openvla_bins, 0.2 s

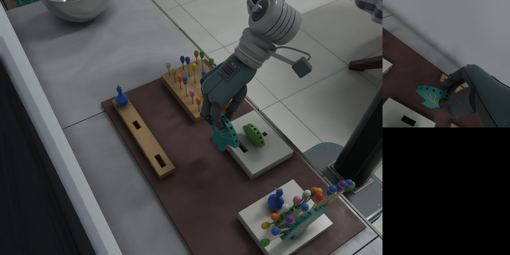R 65 -17 728, -2 63 78, -85 41 -34, 7, tips 15 35 124, 25 57 125, 6 57 125, -10 41 57, -21 40 52. Base. Camera 1585, 0 -62 -79

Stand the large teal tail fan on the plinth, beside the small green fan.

155 124 132 128 128 128 0 128 128 128 128 128 128 128 128 128 128 128 128 128 128 128 128 128 128
